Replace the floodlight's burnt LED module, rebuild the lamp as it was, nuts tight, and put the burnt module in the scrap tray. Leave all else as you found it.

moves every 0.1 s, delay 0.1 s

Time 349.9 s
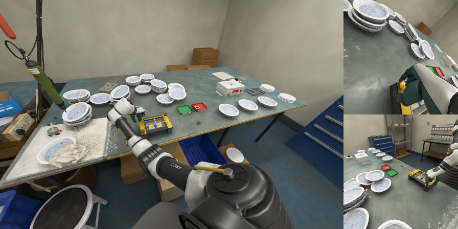C541 R449639394500600501526499597018t517525624i516573626m507543574r490540566l479539559e488610305 E455538

R518499506i499494499
R511498522
R498497522i500498500
R485498510i501500500
R479498505i500501500
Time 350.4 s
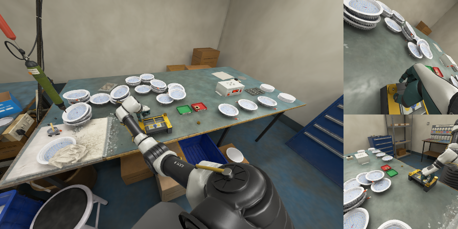C541 R453639400501600500527500596023t507519624i515569625m507543574r490540566l479539559e488607310 E455538

R478498504t509506500
R479497491t515509500
R482497476t521513500
R499499476t509509499
R514498486t499500500
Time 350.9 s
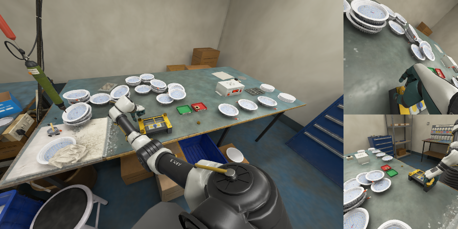C541 R445640395500600500526500596016t519526624i515570625m507543574r490540566l479539559e485607305 E455538

R522496492t496497501
R521498492
R508497501i500493499
R494495512t499500500i500493499
R491495513i500495500
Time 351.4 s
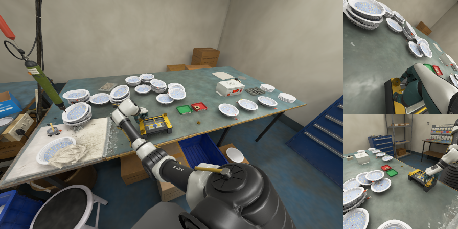C541 R451638395500600500527500596018t516523625i515570625m507543574r490540566l479539559e488609306 E455538

Ri500498500
R500498500i500501500
hold
hold
R504486499
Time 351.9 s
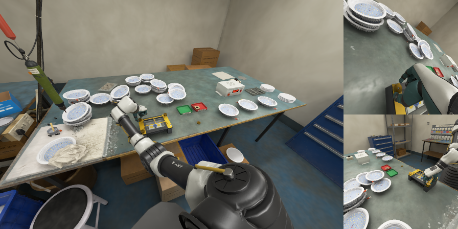C541 R450638397500600500527500596017t515524625i515569625m507543574r490540566l479539559e487608307 E455538

R510475500
R525469502
R541475503500501500500t500498500i500502500
R553484505500505500500
R556492505500509500500
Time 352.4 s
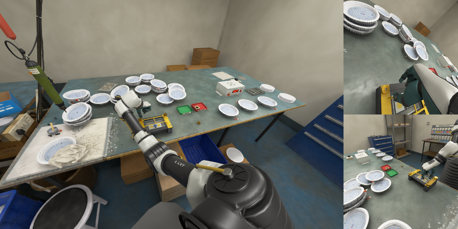C541 R462628398500600501528499596019t515523625i515571625m507543574r490540566l479539559e497611311 E455538

R556499505499510500500
R556503505499509500500
R556504505500507500500
R558504505500507499500
R557504505500507500500
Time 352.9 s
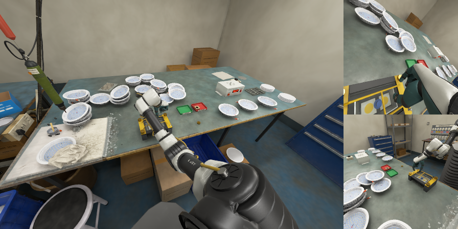C541 R494630402500600500543500590020t515522625i515572625m507543574r490540566l479539559e519615315 E455538

R556504505500507500500
R557505504500506500500
R557504505500506500500
R557504505500507500500
R557504505500507500500
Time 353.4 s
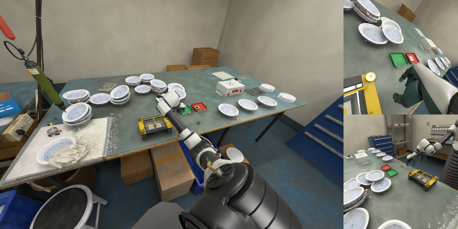C541 R519633404500600500552500586020t515522625i515572625m507543574r490540566l479539559e548611317 E455538

R556506505500508500500
R557507505500509499500
R555511504500508499500
R552515504500506500500
R541520503
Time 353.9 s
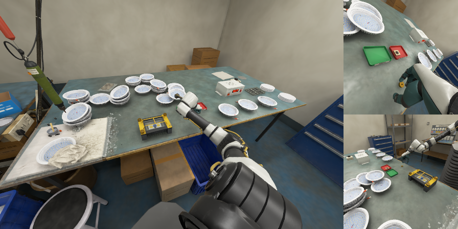C541 R550639407500600499564500577020t515522625i515572625m507543574r490540566l479539559e574596316 E455538

R528521502501501500500
R514518500
R505510499
R500503499
hold
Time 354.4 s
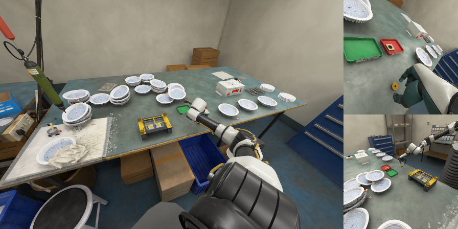C541 R558647408500600500564500577020t515522625i515572625m507543574r490540566l479539559e577595314 E455538

hold
hold
hold
R505507503
R508516506
R507522505
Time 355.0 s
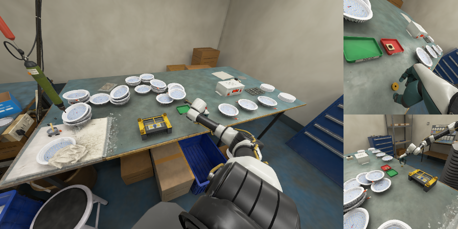C541 R559650410500600500564500577020t515522625i515572625m507543574r490540566l479539559e574598314 E455538

R502520501
R500513499
hold
R500498499500500500500
Rt500507500i500495500
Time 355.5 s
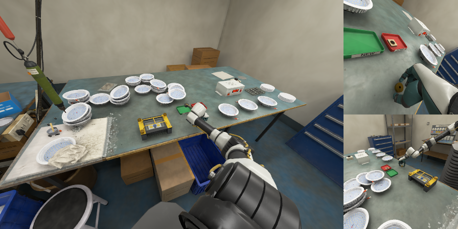C541 R560656410500600500564500577020t515522625i515572625m507543574r490540566l479539559e571602313 E455538

Rt500512500i500489500
Ri501489500
Rt500504499i500497499
Rt501509497i502492497m500500497r500500497l500500498
Rt501516494i502486494
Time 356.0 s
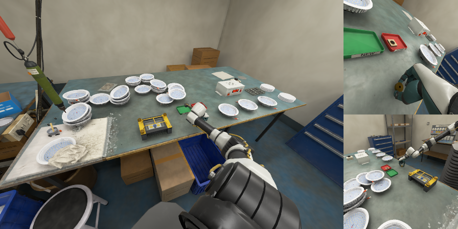C541 R560656410500600500564500577011t515529625i515566625m507543574r490540565l479539559e571602313 E455538

Ri502485495m500500497r500500497l501500497
Rt501517495i502484495m500500497r500500497
Rm500500497r500500497l501501498
Rm500500497r500500497l500500498
Rt502516495m500500497r500500497l500500498
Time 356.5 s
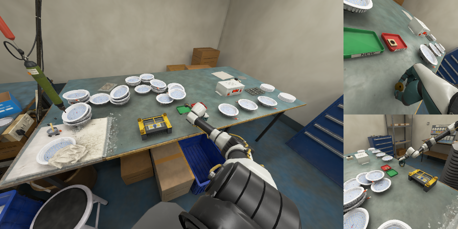C541 R560656410500600500564500577009t515530624i515565625m507544569r490540561l479540556e571602313 E455538

hold
R498491498m500500497r500501497l500501498
R496479497
R487469493m500500497l500501498
R474464488
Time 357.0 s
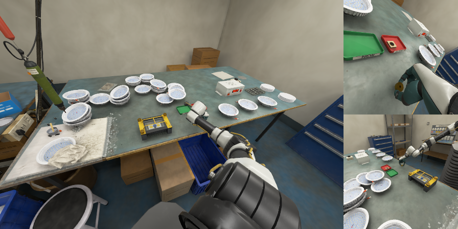C541 R558650409500600500564500577010t515530624i515566625m507544565r490541557l479541552e573599314 E455538

R462467483500497500500m500501498r499501499
R455473480500491500500
R452480479499488500500
R450485478499488500500r500502499l500501499
R448487478500489500500
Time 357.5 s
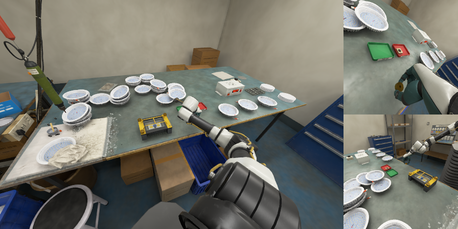C541 R536638400500600500553500585010t515530624i515566625m507545563r490542556l478541551e570602314 E455538

R449489478500491500500
R449490478500491500500
R449490478500491500500
R453490480500492500500
R462491484500493500500
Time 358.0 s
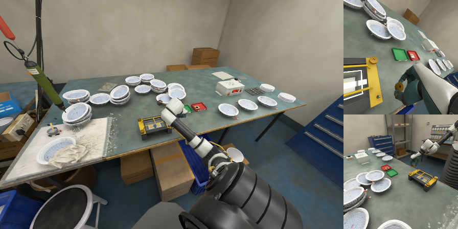C541 R511634390500600500539500592010t515530624i515566625m507545563r490543556l478542551e548618309 E455538

R473494488500495500500
R484496492500497500500
R493497496
R498498498
hold
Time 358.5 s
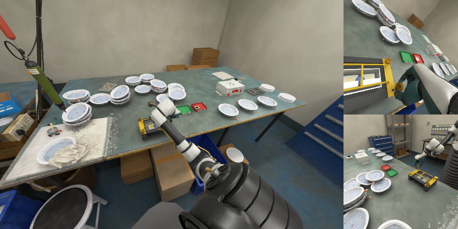C541 R503632387500600500535500594010t515530624i515566625m507545563r490543556l478542551e539622307 E455538

hold
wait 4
R500505497
R499510496500499499500
R499509496
R500502498
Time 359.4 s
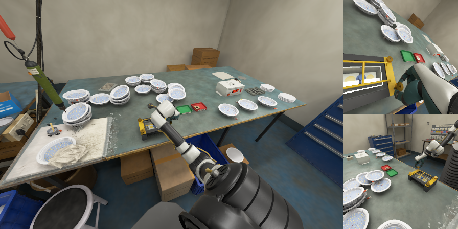C541 R503636386501600500534500594010t515530624i515566625m507545563r490543556l478542551e538623305 E455538

hold
hold
hold
R500499499
R500501499
R500503499
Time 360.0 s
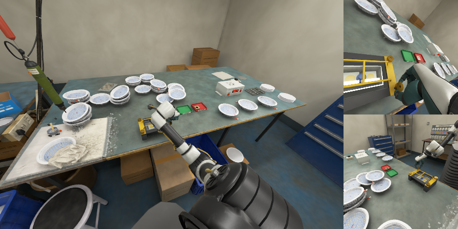C541 R503637386501600500534500594010t515530624i515566625m507545563r490543556l478542551e539623305 E455538

R499503499
R499504499
R500504498
R500503498
R500500499501500500500
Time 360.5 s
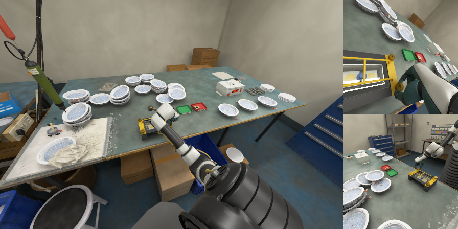C541 R503639386501600500534500594010t515530624i515566625m507545563r490543556l478542551e539624304 E455538

hold
hold
R500498499500500501500t501512497i502488497
R498498500t500504499i500496499
R489498497500500501500t500499500i500501500
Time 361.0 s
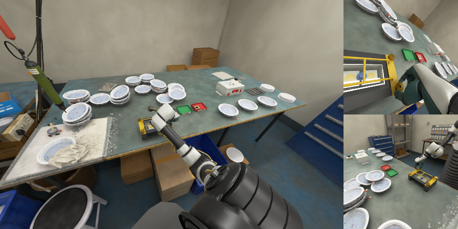C541 R503639386501600500534500594011t515530624i515566625m507545563r490543556l478542551e539624304 E455538

R482498493t500497500i500503500
R500498487
R525498486
R534498501
R523499516i499492499
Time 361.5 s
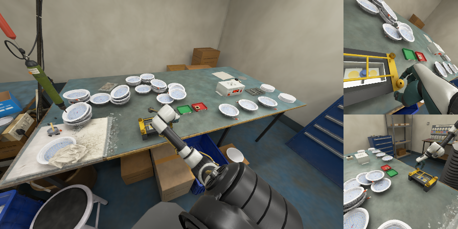C541 R508639385500600501534500594016t515527624i515570625m507545563r490543556l478542551e547623303 E455538

R492498524t500497500i500496499m500499503r500499502l500499501
R468498518i500499500m500499506r500496504l501497503
R463498498r500498506l501498505
R477497481t511508500m500500505
R509499474i500501500m500500502r500501503l500500503
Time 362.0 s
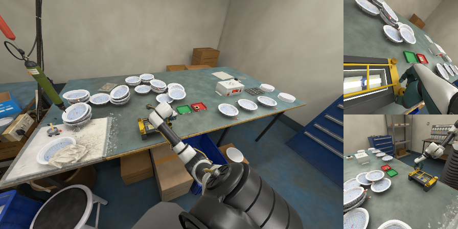C541 R499639385500600500534500594018t515524624i515569625m507543569r490541562l479540556e534624304 E455538

R533498480t501501500m500500502r500500502l500500503
R535498500m499500503r500500502l500500502
R521499517r500500502
R490498525r500500502l501500501
R467498518m500500502
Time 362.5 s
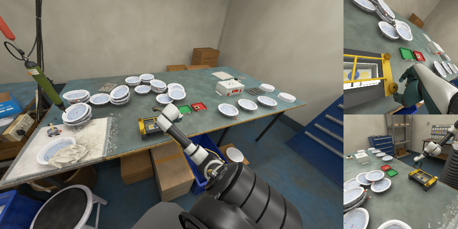C541 R505640390500600499534500594026t505516624i515570625m506543572r490541565l479539558e544622306 E455538

R462497498r500499501
R477497482t513514500l500500501
R509500474t504506499
R533499480t501501500r500500501
R534498500t499499500
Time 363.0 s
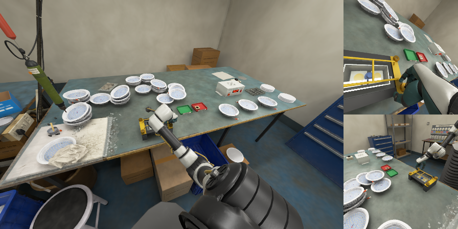C541 R504639383500600501534499594018t516525624i515573626m506543574r490540566l479539559e543624302 E455538

R519498518
R489498525
R467498518
R463497498t506506500
R477497482t512514500
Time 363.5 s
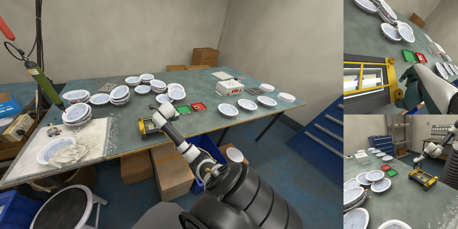C541 R500639390500600500534500594022t513519624i515570625m506543574r490540566l479539559e534623306 E455538

R509500474t504506500
R532499480t500501500
R534498500
R519498518
R489498525
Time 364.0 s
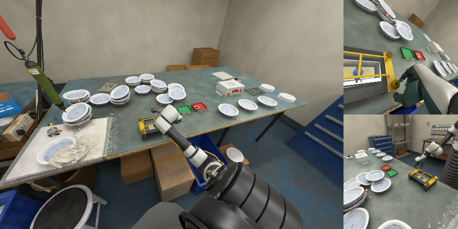C541 R508639388500600500534500594020t513521625i515570625m506543574r490540566l479539559e547622305 E455538

R467498518
R463497498
R478497482t513514500
R509500474t504506499
R532499480t501501500
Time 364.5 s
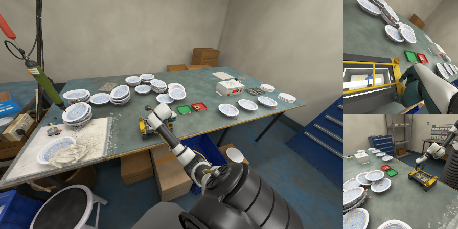C541 R502639383500600500534499594017t517525624i515571625m506543574r490540566l479539559e537625302 E455538

R534497500t499499500
R519498518
R490498526t499499500
R467498518
R463497498t506506500
